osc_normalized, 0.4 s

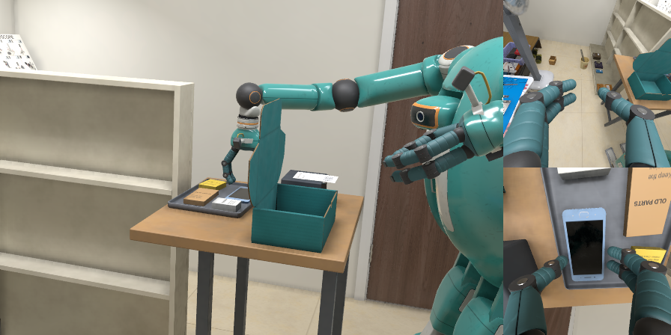R 579 -235 51, 0 1 -100, 97 -25 0, 58, tips 0 -38 145, 12 38 146, -12 38 146. L 323 529 291, 81 -32 -50, -28 -95 15, 32, tips 0 25 146, 12 -24 147, -12 -24 147. Base. Camera 490 1290 447, 5 -97 -23, -100 -6 5

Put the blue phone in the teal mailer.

[0.001, 0.001, -0.129, 0.000, 0.000, 0.000, 0.06, 0.000, -0.022, 0.003, 0.000, 0.019, 0.000, 0.000, 0.019, 0.000, 0.000, 0.000, 0.000, 0.000, 0.000, 0.000, 0.49, 0.000, 0.000, 0.000, 0.000, 0.000, 0.000, 0.000, 0.000, 0.000, 0.000, 0.000, 0.000]
